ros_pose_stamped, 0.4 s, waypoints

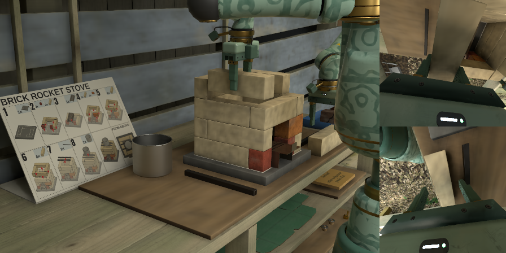R 292 -246 106, 0 1 -100, 100 -1 0, 76. L 398 129 284, 0 0 -100, -6 -100 0, 49. Base. Camera -297 1232 528, 60 -75 -27, -78 -62 0
right_pose: {position: {x: 0.2920, y: -0.2457, z: 0.1064}, orientation: {x: -0.709, y: -0.705, z: -0.001, w: 0.003}}
right_gripper: {position: 0.0759}
left_pose: {position: {x: 0.3978, y: 0.1285, z: 0.2842}, orientation: {x: -1.000, y: 0.031, z: 0.000, w: 0.001}}
left_gripper: {position: 0.0489}
base: {forward: 0.0000, left: 0.0000, turn_left: 0.000}

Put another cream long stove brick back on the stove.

right_pose: {position: {x: 0.2906, y: -0.2462, z: 0.1042}, orientation: {x: -0.709, y: -0.705, z: -0.002, w: 0.003}}
left_pose: {position: {x: 0.4025, y: 0.1131, z: 0.2815}, orientation: {x: -1.000, y: 0.001, z: -0.001, w: -0.001}}
left_gripper: {position: 0.0388}
